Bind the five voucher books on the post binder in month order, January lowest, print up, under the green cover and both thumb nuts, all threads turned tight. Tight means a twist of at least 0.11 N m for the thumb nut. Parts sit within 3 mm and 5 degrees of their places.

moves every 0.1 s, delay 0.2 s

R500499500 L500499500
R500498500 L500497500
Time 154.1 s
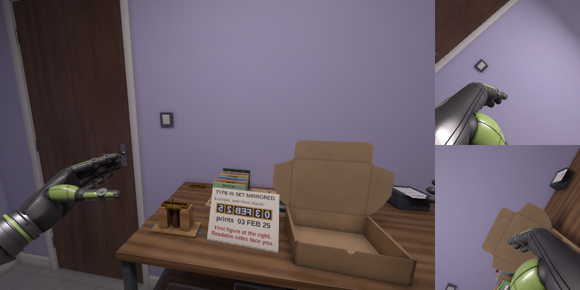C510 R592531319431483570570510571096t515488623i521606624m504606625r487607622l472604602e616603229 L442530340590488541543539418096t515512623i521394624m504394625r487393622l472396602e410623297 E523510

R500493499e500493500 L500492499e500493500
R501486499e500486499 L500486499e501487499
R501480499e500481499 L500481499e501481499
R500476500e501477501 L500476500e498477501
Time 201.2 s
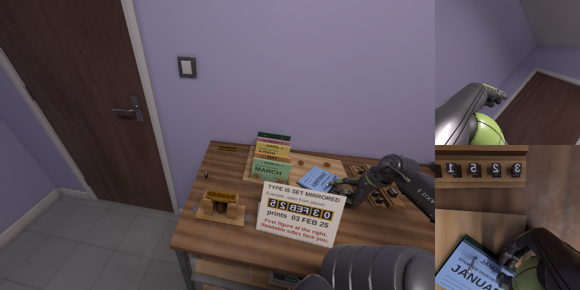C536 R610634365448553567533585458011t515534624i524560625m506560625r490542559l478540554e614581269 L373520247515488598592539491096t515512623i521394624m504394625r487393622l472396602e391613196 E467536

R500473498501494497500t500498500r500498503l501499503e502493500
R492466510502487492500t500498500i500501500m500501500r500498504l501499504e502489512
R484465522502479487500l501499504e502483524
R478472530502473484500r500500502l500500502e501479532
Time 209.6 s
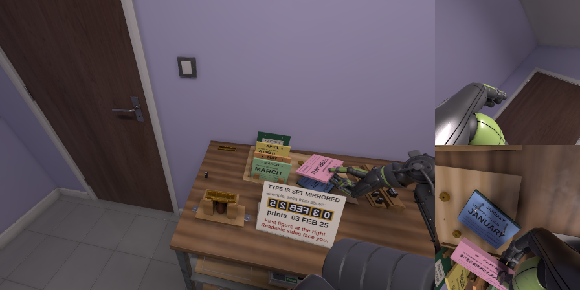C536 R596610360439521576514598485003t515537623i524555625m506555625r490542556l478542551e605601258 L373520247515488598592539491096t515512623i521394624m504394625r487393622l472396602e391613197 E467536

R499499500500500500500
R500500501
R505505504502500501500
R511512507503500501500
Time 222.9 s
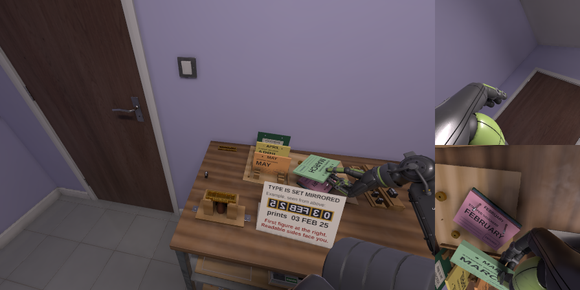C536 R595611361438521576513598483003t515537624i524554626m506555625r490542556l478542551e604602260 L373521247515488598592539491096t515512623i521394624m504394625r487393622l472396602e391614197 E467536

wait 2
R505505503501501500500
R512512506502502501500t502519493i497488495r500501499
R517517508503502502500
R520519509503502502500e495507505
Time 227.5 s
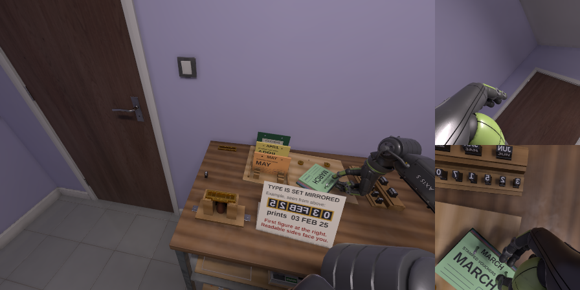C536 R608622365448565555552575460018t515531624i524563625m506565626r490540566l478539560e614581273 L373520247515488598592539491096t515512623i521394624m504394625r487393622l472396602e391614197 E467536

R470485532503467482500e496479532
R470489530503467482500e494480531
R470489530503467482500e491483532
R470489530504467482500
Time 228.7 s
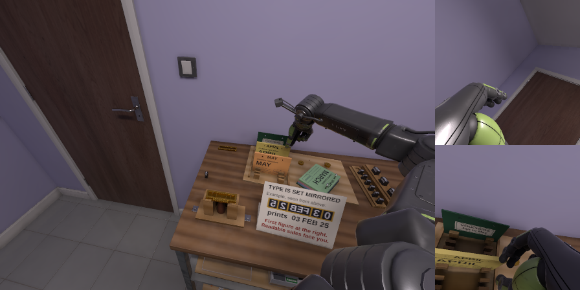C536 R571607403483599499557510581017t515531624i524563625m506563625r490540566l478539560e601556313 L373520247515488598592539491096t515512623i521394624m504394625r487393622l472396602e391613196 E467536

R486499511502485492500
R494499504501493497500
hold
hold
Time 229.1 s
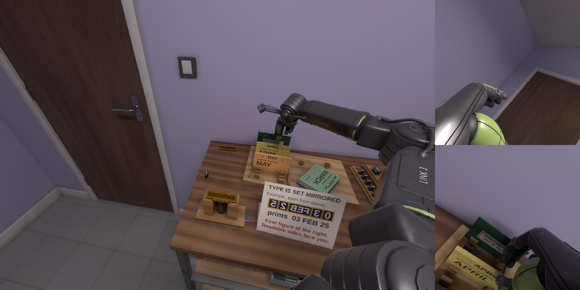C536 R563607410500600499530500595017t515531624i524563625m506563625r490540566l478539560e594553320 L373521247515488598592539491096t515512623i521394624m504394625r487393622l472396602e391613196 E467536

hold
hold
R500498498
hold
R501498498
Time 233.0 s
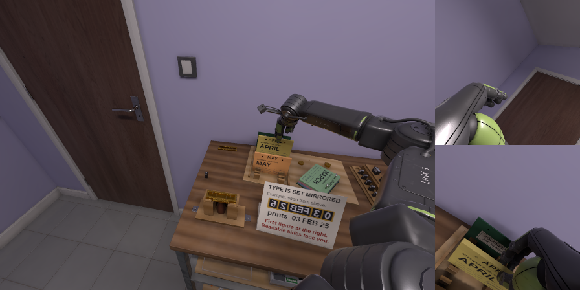C536 R564604409500600501531500595003t515536624i524554625m505554626r490540557l479540551e595553320 L373520247515488598592539491096t515512623i521394624m504394625r487393622l472396602e391613196 E467536

R526465468497521518500r500502499l500501500
R528476460496527524500
R529489457495529527500
R528500458495530527500e520529464
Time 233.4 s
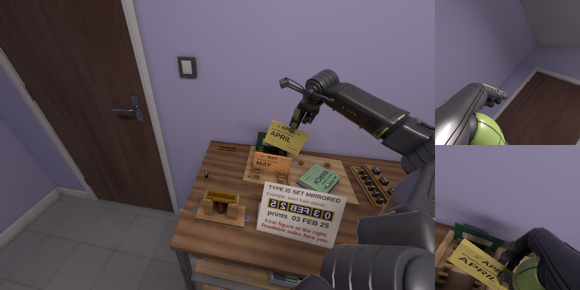C536 R573587398477597500552512584003t515536624i524554625m505554626r490542556l478541551e602555312 L373521247515488598592539491096t515512623i521394624m504394625r487393622l472396602e391613196 E467536

R526510460495530527500e516534463
R523516462495529527500e512536462
R521519464494529527500e508536461
R519520466494530527500e504535461
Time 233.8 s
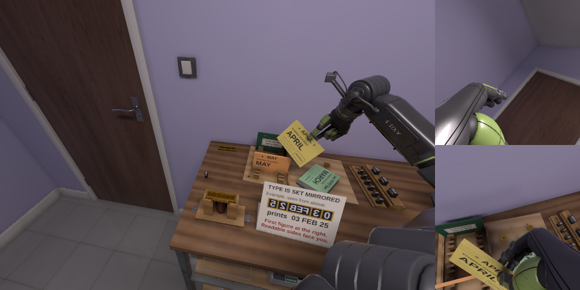C536 R583588381442580512572544554003t515536624i524554625m505554626r490543556l478542551e610568297 L373521247515488598592539491096t515512623i521394624m504394625r487393622l472396602e391614196 E467536

R517521470495530527500e499535461
R514523474495529526500e495534463
R511525478495528526500e491533466
R508526481495529526500e488533468
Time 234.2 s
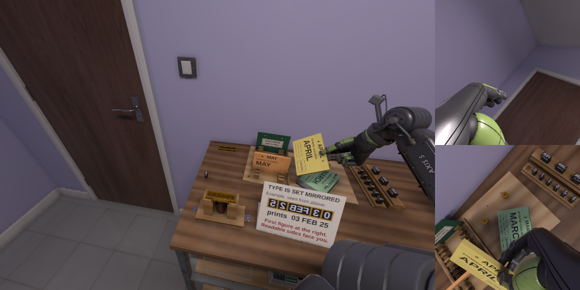C536 R591597368425554538563576517003t515536624i524554625m505554626r490543556l478542551e612584279 L373520247515488598592539491096t515512623i521394624m504394625r487393622l472396602e391614196 E467536

R505524486496528526500e485532472
R502522490496526524500e483529477
R500516493497519518500
R499510497498512511500
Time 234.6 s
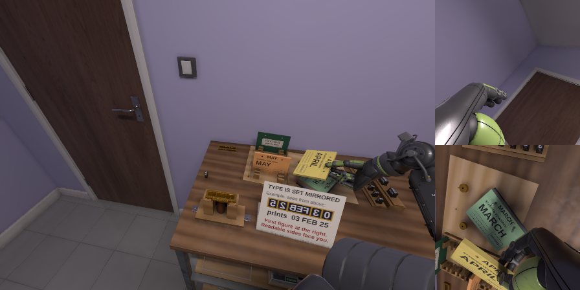C536 R594607362432528567529595491003t515536624i524554625m505553626r490543556l478542551e607598265 L373520247515488598592539491096t515512623i521394624m504394625r487393622l472396602e391613197 E467536

R499505499499506505500
hold
R500499500
hold
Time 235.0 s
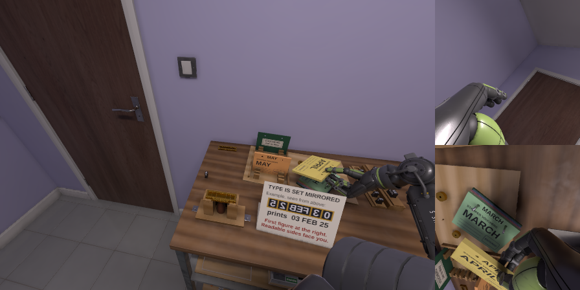C536 R594612361440520577513598484003t515536624i524554625m505553626r490543556l478542551e602605260 L373520247515488598592539491096t515512623i521394624m504394625r487393622l472396602e391614197 E467536

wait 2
R499499501
hold
R499499501
hold
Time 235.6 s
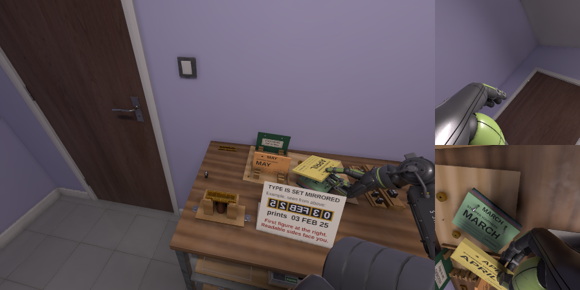C536 R595611361440520577513598484003t515536624i524554625m505553626r490543556l478542551e602604260 L373520247515488598592539491096t515512623i521394624m504394625r487393622l472396602e391614197 E467536

hold
R506506503
R513512506501499500500
R518516508502499501500e498504507
R521518509502499501500t501520492m500491495e497504509
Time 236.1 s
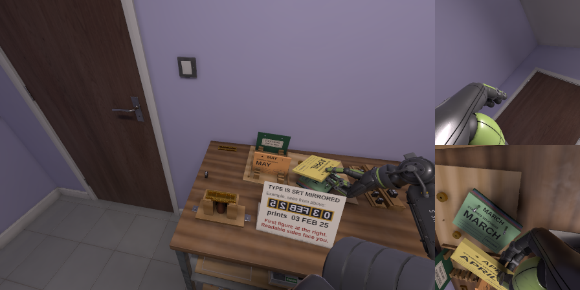C536 R595612361440520577513598485003t515536624i524554625m505553626r490543556l478542551e603604260 L373520247515488598592539491096t515512623i521394624m504394625r487393622l472396602e391614197 E467536

R521519509502499500500e499502509
R518518508502499499500e500500509
R512516505e499501506
R506512502500500500500
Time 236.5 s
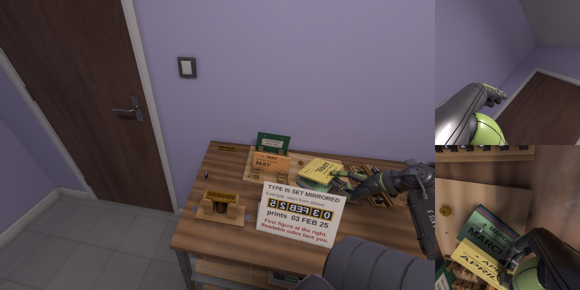C536 R603619365438518576512598487003t515536624i524554625m505553626r490543556l478542551e602605264 L373520247515488598592539491096t515512623i521394624m504394625r487393622l472396602e391614197 E467536

R501508501500500500500
R499504500e502498498
R499503500e504495496
R499502500e505494497
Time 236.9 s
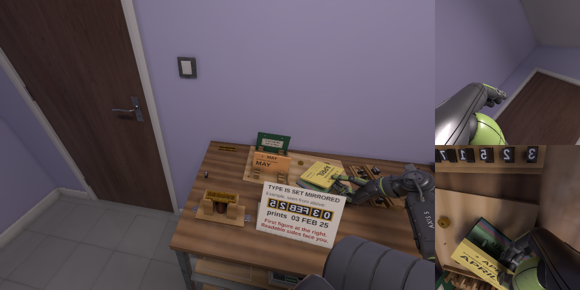C536 R608627367437517576513599489003t515536624i524554625m505554625r490543556l478542551e601606266 L373520247515488598592539491096t515512623i521394624m504394625r487393622l472396602e391614196 E467536

R498500501499500499500
R498500502497500497500
R498501501494500495500
R499503500491500493500
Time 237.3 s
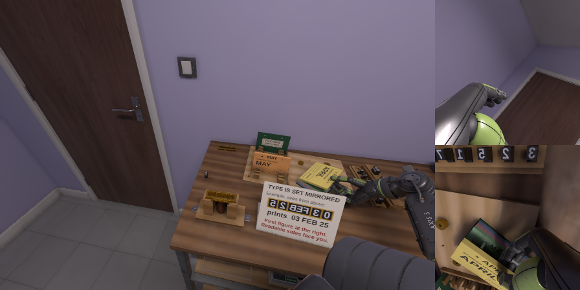C536 R608628367437518576513598488003t515536624i524554625m505554625r490543556l478542551e603603264 L373520247515488598592539491096t515512623i521394624m504394625r487393622l472396602e391613197 E467536

R499503500494500495500
hold
hold
hold
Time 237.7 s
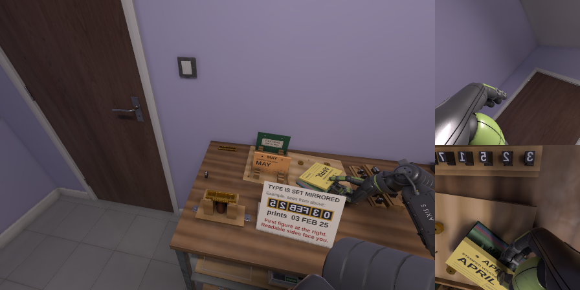C536 R608629367439529574521596479003t515536624i524554625m505553625r490543556l478542551e606599266 L373520247515488598592539491096t515512623i521394624m504394625r487393622l472396602e391613197 E467536

R499499500498500499500t501516494i497491496m500492496
R500499499496501497500t500507498i499496499m500497499
R500499498493501495500t500499500i500501500m500501500
R501498497490501493500t500497500i501503500m500503500
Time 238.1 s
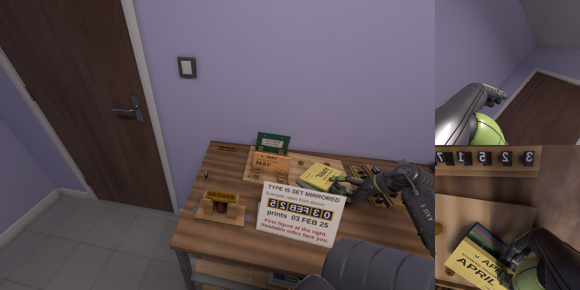C536 R608629367439531573521595478003t515537624i524554625m505554626r490543556l478542551e606599266 L373520247515488598592539491096t515512623i521394624m504394625r487393622l472396602e391613197 E467536

R502498496488502492500t500496500i500505500m500504500e507486509
R502498496487502491500t500495500i500507500m500508499r500500503l501498502e507485511
R500502498489501491500t500497500m500506499r500499504l501497503e506486511
R499507499491500493500t500499500m501504499r500498507l500498505
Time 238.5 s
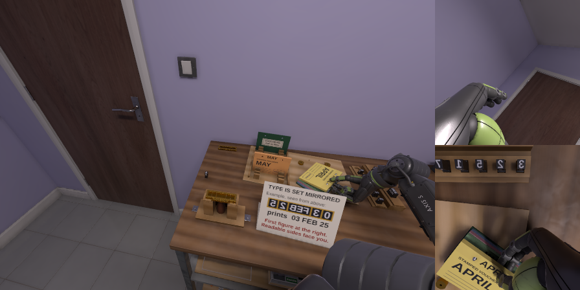C536 R609630365444546569529589464009t515533624i524558626m505557626r490543556l478542551e609594268 L373520247515488598592539491096t515512623i521394624m504394625r487393622l472396602e391613196 E467536

R499508500494500496500t500501500m501501500l500499503
R499506500i499500500r500501504l500500502
R500502500499500499500r500500502l501500502
Rr500500502
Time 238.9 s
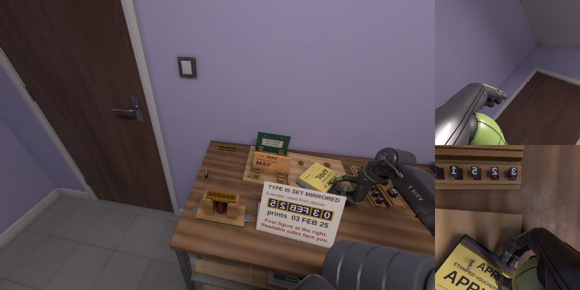C536 R609633364450561562537579452017t515531624i524563626m506563625r490541562l478539556e611589272 L373520247515488598592539491096t515512623i521394624m504394625r487393622l472396602e391613196 E467536

R499499500
Rl500500502
R499498499r500499501
R502493497
R503485494500499500500t500501500l500500501
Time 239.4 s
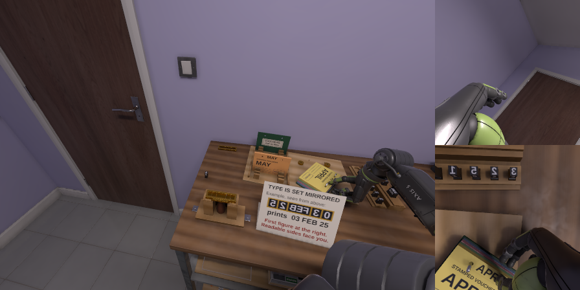C536 R610634364451562561538579452018t515530624i523563626m506563625r490541565l479539558e611589273 L373520247515488598592539491096t515512623i521394624m504394625r487393622l472396602e391613197 E467536

R499474496501494497500e503494498
R492466501502487493500e503491504
R481467509502478488500e504484513
R472472516503470484500e504480520
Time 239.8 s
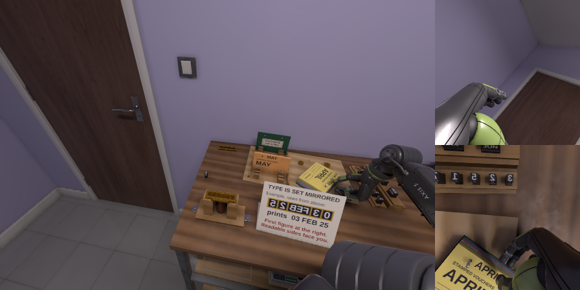C536 R610627362450562560541578454017t515531624i523563626m506563625r490540566l478539559e612587271 L373520247515488598592539491096t515512623i521394624m504394625r487393622l472396602e391613196 E467536

R468480520503467482500e502481524
R466485520503467482500e501480523
R466488520504467482500e499481524
R466489519504467482500e497482525
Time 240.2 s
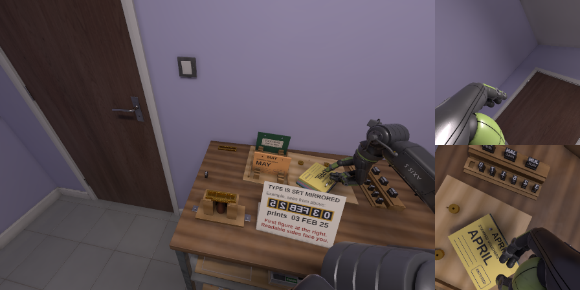C536 R600616368444572540572567480017t515531624i523563626m506563625r490540566l478539559e613579279 L373520247515488598592539491096t515512623i521394624m504394625r487393622l472396602e391613196 E467536

R466489519503467482500e496482525
R466489518503467482500e494482526
R466489518503468483500e492483526
R465489518504468483500
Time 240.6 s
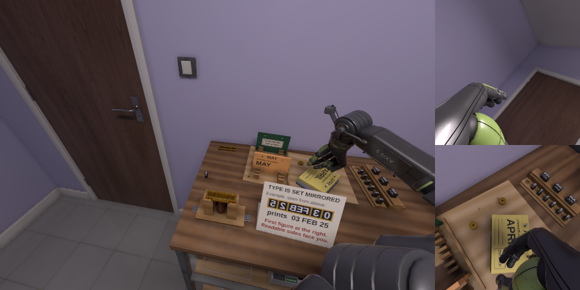C536 R586611376452586517586544525017t515531624i523563626m506563625r490540566l478539559e612571290 L373520247515488598592539491096t515512623i521394624m504394625r487393622l472396602e391613196 E467536

R465492518504467483500
R465494517503467482500
R465495516503468482500
R467496515504469484500
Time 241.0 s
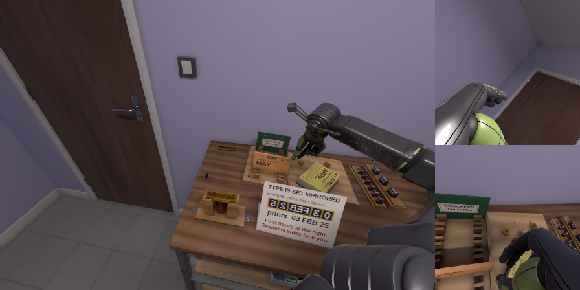C536 R572608383472596502571519567017t515531624i523563626m506563625r490540566l478539559e608563301 L373520247515488598592539491096t515512623i521394624m504394625r487393622l472396602e391613196 E467536

R474498512503475488500
R483499507502484492500
R492499503501492496500
hold
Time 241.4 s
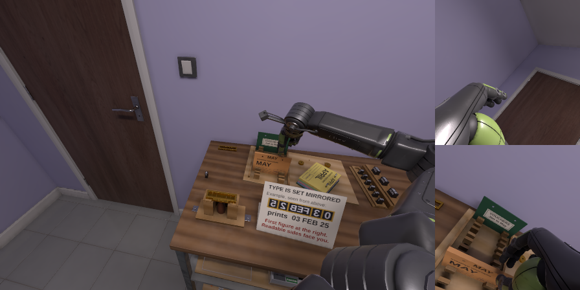C536 R559607390496600499537502593017t515531624i523563626m506563625r490540566l478539559e603557310 L373520247515488598592539491096t515512623i521394624m504394625r487393622l472396602e391613196 E467536

hold
hold
hold
R500498499
